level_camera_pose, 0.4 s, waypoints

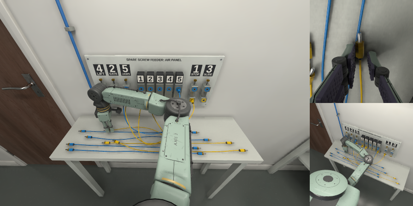R -263 535 451, -2 100 -1, -17 0 99, 19. Base. Head 0 38. Camera 561, 0 61 79, 100 0 0
R434634363498600499483500599019 B500500500 E500500

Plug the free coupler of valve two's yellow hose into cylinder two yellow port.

R434634367
